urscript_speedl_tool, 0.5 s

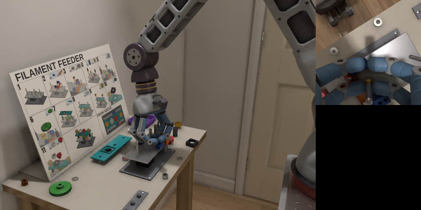R -13 431 773, 13 97 -21, -83 -1 -56, 2, tips 18 -11 130, 18 7 130, -18 12 130, -18 -13 130. Base. Camera 495, 0 37 93, 100 1 0

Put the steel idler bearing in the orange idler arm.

speedl(in_tool([0.000, 0.000, 0.000, 0.00, 0.00, 0.00]), a=5)
rq_move(213)
set_thumb([0.000, -0.007, 0.002])
set_index([0.000, 0.010, 0.000])
set_middle([0.000, 0.006, 0.002])
set_ring([0.000, -0.006, 0.002])
set_base([0.000, 0.000, 0.000])
